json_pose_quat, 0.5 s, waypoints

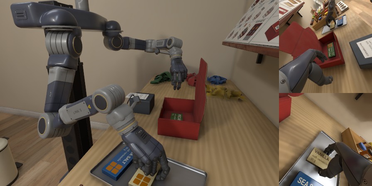R 453 -377 19, 0 0 -100, 98 -21 0, 53, tips 15 11 125, 24 79 126, 6 79 126, -10 40 66, -22 39 60. L 479 99 135, 0 1 -100, -33 94 0, 59, tips 15 -10 124, 23 -84 125, 6 -84 125, -9 -41 66, -21 -39 60. Base. Camera 525 -714 378, -27 90 -34, 96 28 -1
{"right": {"position": [0.453, -0.377, 0.019], "rotation": [0.001, 0.777, 0.630, 0.003], "gripper": 0.053, "thumb": [0.015, 0.011, 0.125], "index": [0.024, 0.079, 0.126], "middle": [0.006, 0.079, 0.126], "ring": [-0.010, 0.040, 0.066], "little": [-0.022, 0.039, 0.060]}, "left": {"position": [0.479, 0.099, 0.135], "rotation": [0.002, -0.167, 0.986, 0.002], "gripper": 0.059, "thumb": [0.015, -0.010, 0.124], "index": [0.023, -0.084, 0.125], "middle": [0.006, -0.084, 0.125], "ring": [-0.009, -0.041, 0.066], "little": [-0.021, -0.039, 0.060]}, "base": [0.000, 0.000, 0.000]}

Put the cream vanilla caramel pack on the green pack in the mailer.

{"right": {"position": [0.452, -0.377, 0.019], "gripper": 0.035, "thumb": [0.016, 0.031, 0.122], "index": [0.023, 0.068, 0.124], "middle": [0.006, 0.069, 0.123], "ring": [-0.010, 0.040, 0.060], "little": [-0.020, 0.039, 0.054]}, "left": {"middle": [0.007, -0.084, 0.125]}}
